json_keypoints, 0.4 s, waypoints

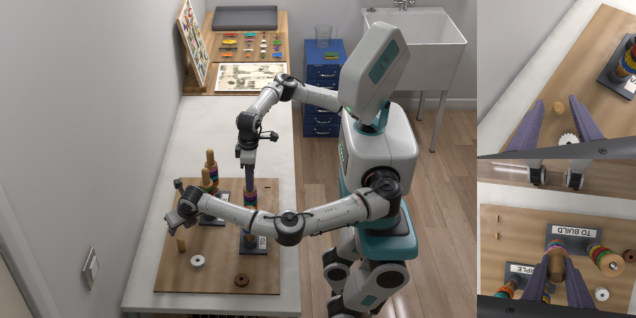R 461 42 214, 0 0 -100, 4 100 0, 27. L 703 177 124, 31 -35 -88, -76 -65 0, 47. Base. Camera 386 1319 1335, 7 -78 -62, -100 -6 -4
{"right": {"points": [461.1, 41.6, 333.7, 459.7, 18.3, 213.7, 461.6, 65.3, 213.7]}, "left": {"points": [665.2, 219.4, 229.5, 677.3, 155.2, 123.5, 727.8, 198.7, 123.9]}, "base": [0.0, 0.0, 0.000]}

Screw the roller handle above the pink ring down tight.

{"right": {"points": [461.1, 41.6, 333.8, 453.3, 35.2, 213.8, 469.1, 47.4, 213.8]}, "left": {"points": [665.1, 219.3, 229.8, 677.2, 155.1, 123.8, 727.6, 198.5, 124.1]}}
